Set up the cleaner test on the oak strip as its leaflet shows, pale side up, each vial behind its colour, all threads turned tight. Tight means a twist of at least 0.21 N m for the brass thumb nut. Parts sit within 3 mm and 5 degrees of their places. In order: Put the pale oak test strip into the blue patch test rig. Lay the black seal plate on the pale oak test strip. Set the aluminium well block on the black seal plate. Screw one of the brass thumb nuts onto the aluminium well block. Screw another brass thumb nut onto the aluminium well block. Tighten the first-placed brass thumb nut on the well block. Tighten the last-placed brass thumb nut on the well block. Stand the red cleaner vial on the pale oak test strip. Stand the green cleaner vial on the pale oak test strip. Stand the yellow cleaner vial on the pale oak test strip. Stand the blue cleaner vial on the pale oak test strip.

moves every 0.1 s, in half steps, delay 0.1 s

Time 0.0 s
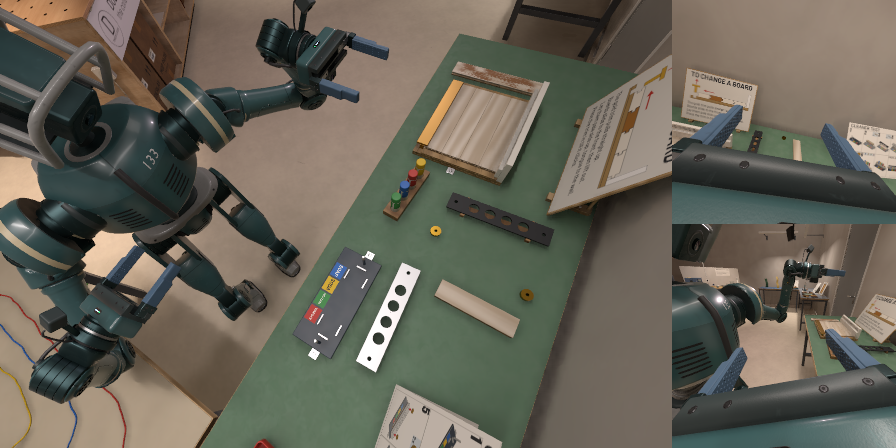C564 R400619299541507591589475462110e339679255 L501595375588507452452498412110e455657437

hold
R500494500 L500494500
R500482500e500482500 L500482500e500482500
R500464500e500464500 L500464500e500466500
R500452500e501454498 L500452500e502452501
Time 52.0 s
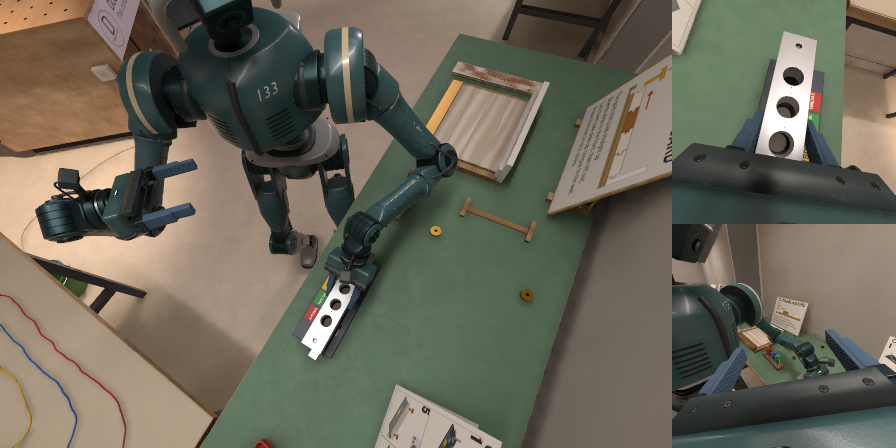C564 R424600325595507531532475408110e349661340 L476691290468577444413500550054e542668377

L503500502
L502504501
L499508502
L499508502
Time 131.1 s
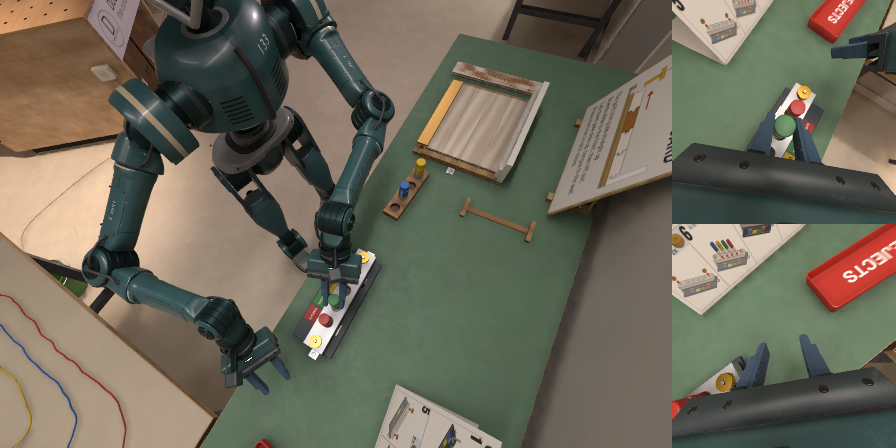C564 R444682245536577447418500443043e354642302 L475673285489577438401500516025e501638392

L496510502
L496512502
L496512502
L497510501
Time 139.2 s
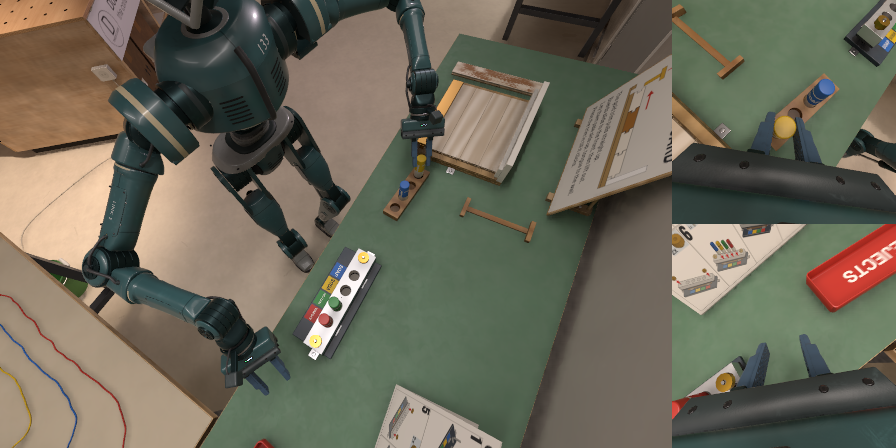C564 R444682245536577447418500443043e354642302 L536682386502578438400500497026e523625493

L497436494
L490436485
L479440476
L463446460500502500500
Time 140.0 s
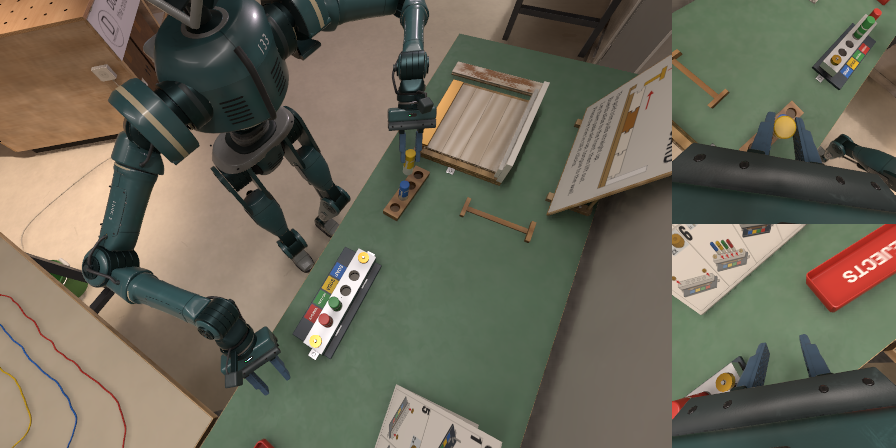C564 R444682245536577447418499443043e354642302 L521662371499578438400500501026e529629479

L427494415500506500500
L431496410500506500500
L434498410500506500500
L437500404500506500500
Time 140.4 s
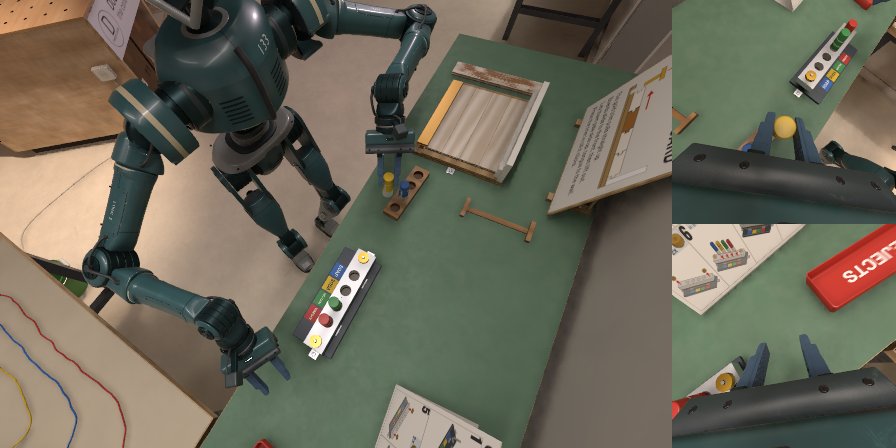C564 R444682245536577447418499443043e354642302 L506661352496579439400500506026e533635455

L442500403498506499500
L448500401497506501500
L451498401
L454498398500504500500e471492396
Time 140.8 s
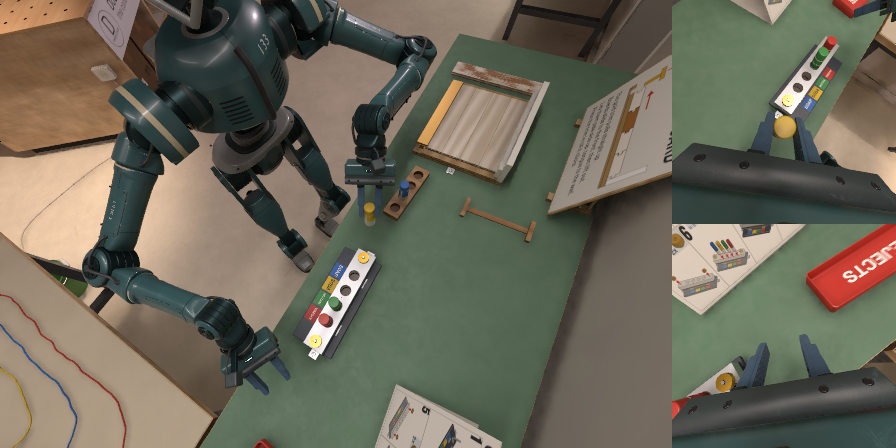C564 R444682245536577447418499443043e354642302 L495661331494578438400499509026e529638431

L458500400500506500500
L461502399498506499500
L463506403498504499500
L466514410498504499500
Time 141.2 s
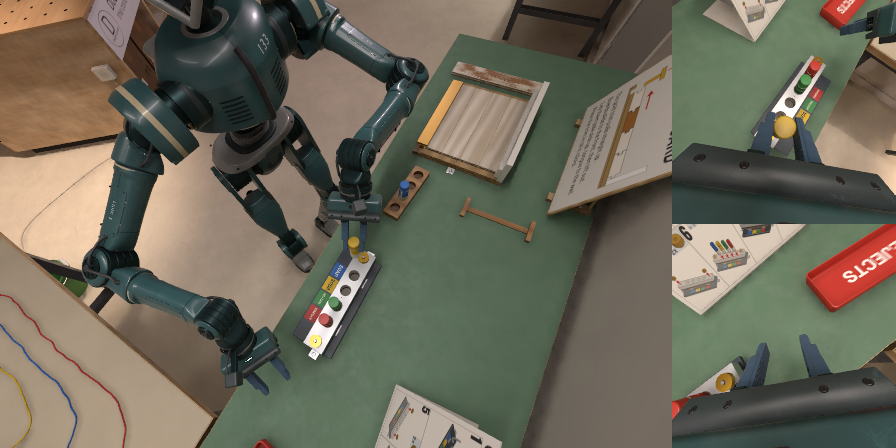C564 R444682245536577447418499443043e354642302 L486662310492579439401500513026e520635410

L470522416
L477536436498502499500
L486546460498502499500
L495546481
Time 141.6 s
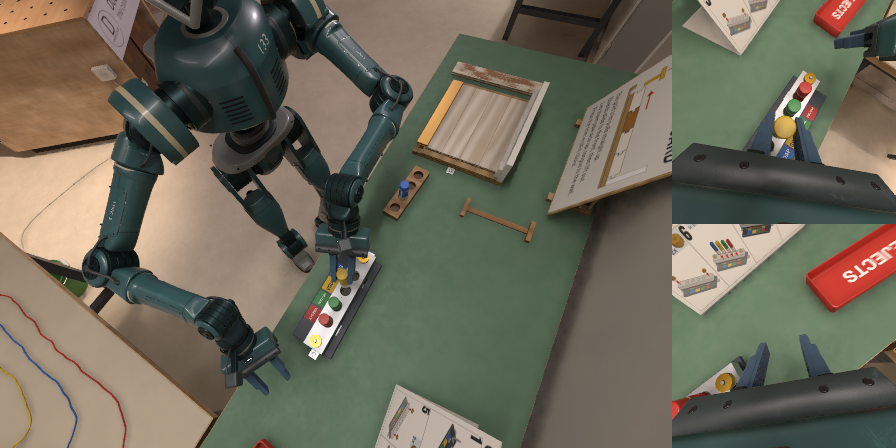C564 R444682245536577447418500443043e354642302 L480669296491579439401500515026e510636400

L501534494
L501518498
hold
hold
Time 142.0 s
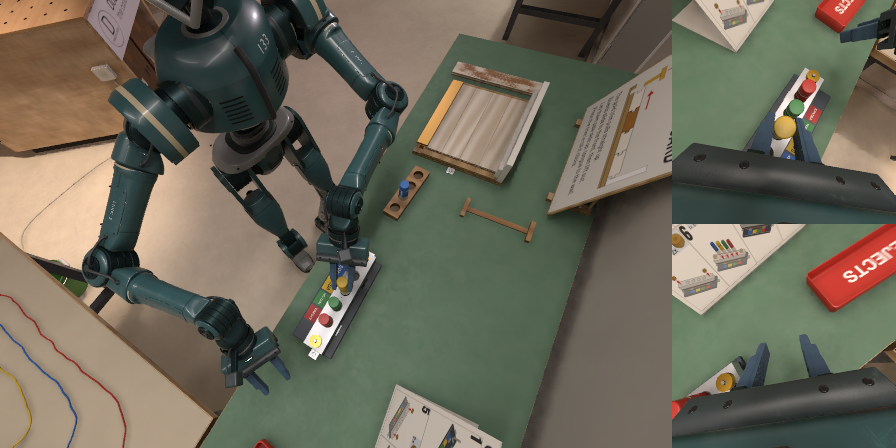C564 R444682245536577447418500443043e354642302 L480673295491578439401500515026e509638399

hold
L501502503
L500506504499500502500
L498510503
L499512502
L499512502
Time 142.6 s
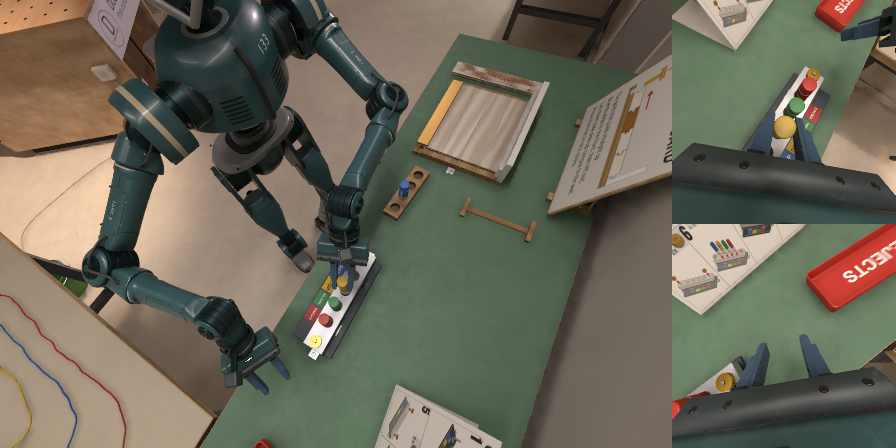C564 R444682245536577447418500443043e354642302 L480675295490578438401499515026e509640400

L499512502
L499510502
L500510500
L500512500
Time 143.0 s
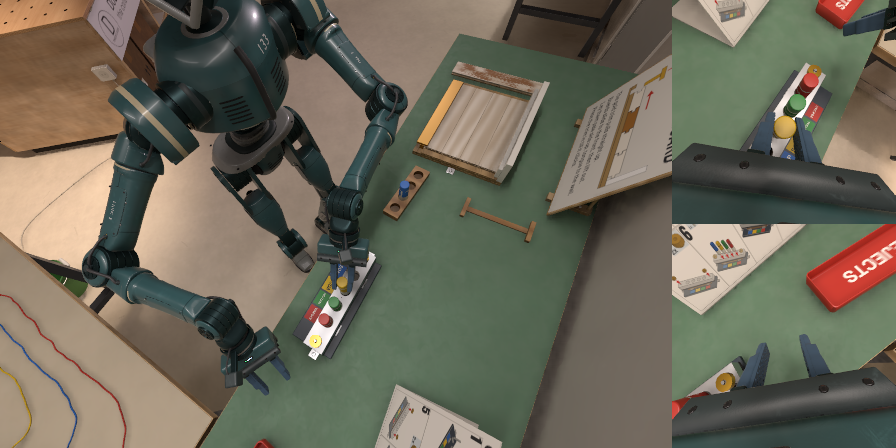C564 R444682245536577447418500443043e354642302 L480677296490578438401499515026e509641401

L500512500
L500512500
L498512499
L498512499
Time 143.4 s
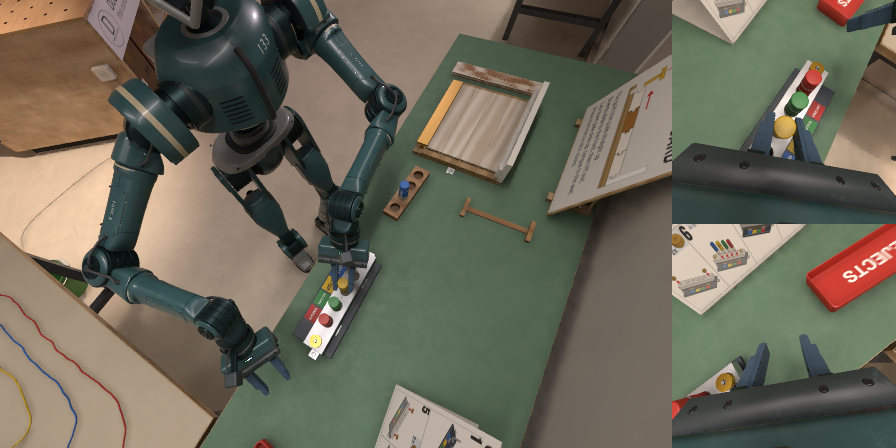C564 R444682245536577447418500443043e354642302 L480680296490578438401499515026e509642401

L500510500
L499510502
L499512502
L500512500
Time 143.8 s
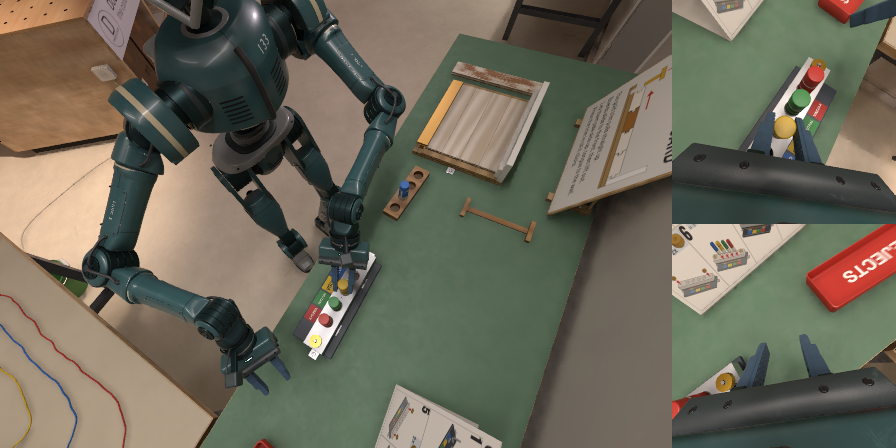C564 R444682245536577447418500443043e354642302 L480682296490578438401500515026e508643401

L500512500
L500512500
L499514502
L500500500
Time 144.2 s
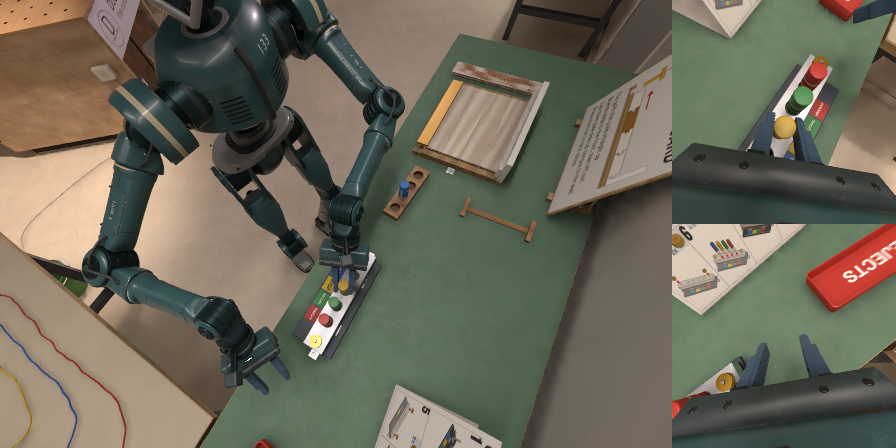C564 R444681245536577447418500443043e354642302 L480684295490578438401500515026e508644401

hold
hold
hold
hold
hold
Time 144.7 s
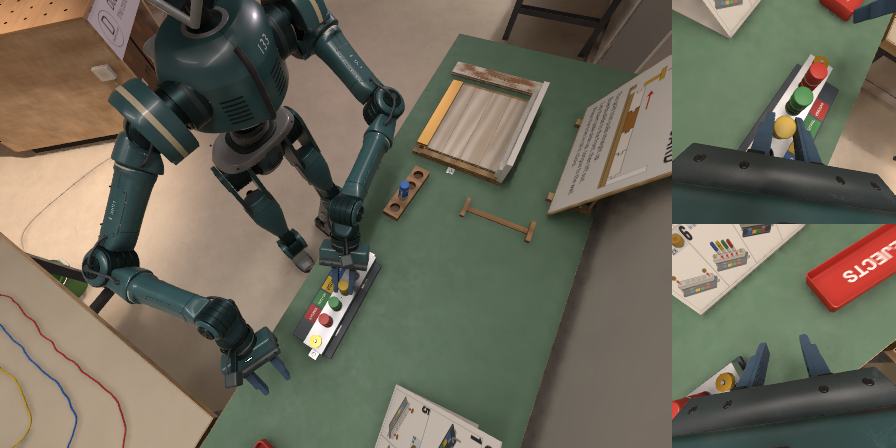C564 R444682245536577447418500443043e354642302 L480684295490578438401499515026e508644401

L499500502500500500517
hold
hold
hold
L502496501
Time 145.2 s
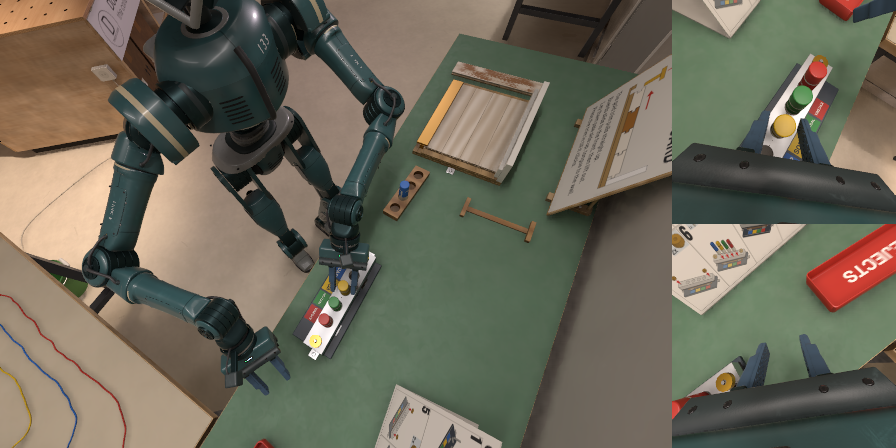C564 R444682245536577447418500443043e354642302 L480684296490578438401499515043e508644401

L502484501
L505468507
L512454523
L525450542502498501500
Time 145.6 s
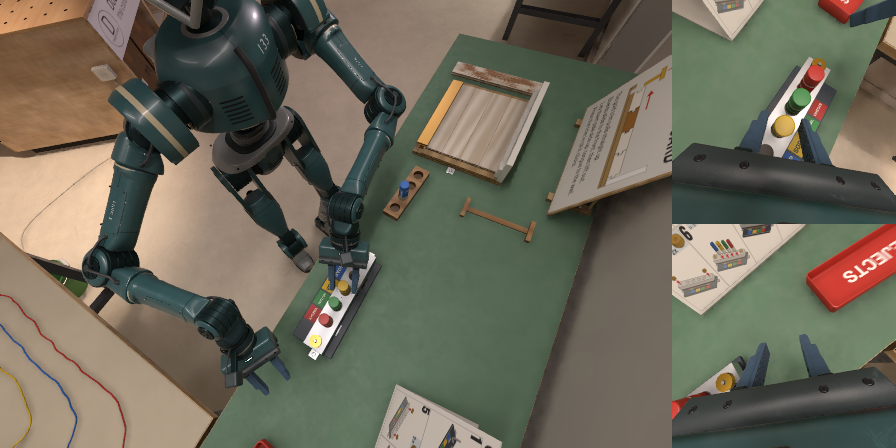C564 R444682245536577447418500443043e354642302 L480679297490578438401500515043e511641403

L538464563502496501500
L546480581500494500500
L550494590500494500500
L552502594500494500500
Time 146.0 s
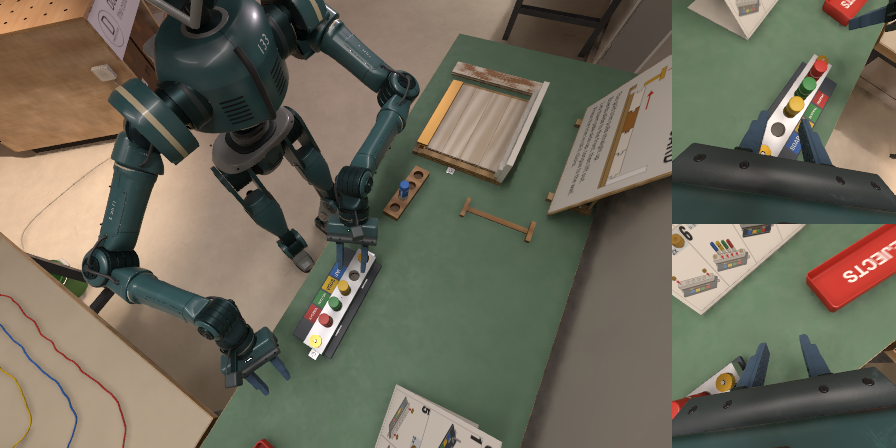C564 R444682245536577447418500443043e354642302 L488672311492578438401500512043e521641417

L552506591502494501500
L551506593502494501500
L552508594502494501500
L552508594500494500500
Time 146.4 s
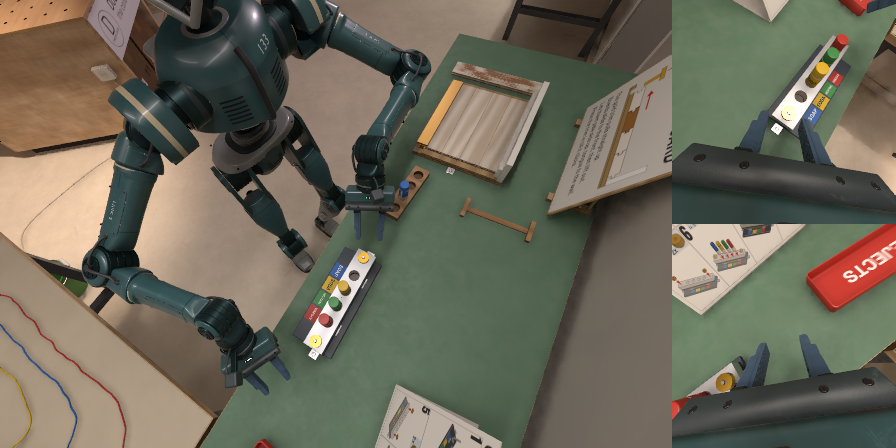C564 R444682245536577447418500443043e354642302 L499673331495578438400499507043e529642438

L551508593500494500500
L552506591500494500500
L552506591502494501500
L552506591502494501500e500466606
